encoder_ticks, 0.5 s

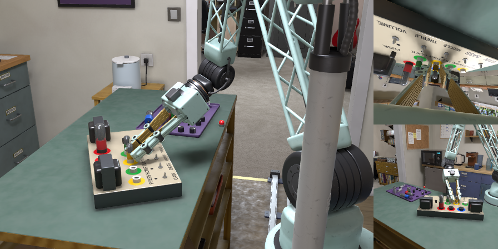R joints 27 27 138 75 58 17, 577 29 82, 31 76 -57, -93 37 -1, 28. Torso joints 11. Base. Camera -225 803 595, 58 -73 -37, -79 -62 -1
2357,2353,3620,2899,2704,2245,28,11,0,0,2048

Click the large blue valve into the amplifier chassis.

2356,2317,3611,2873,2715,2296,28,11,0,0,2048
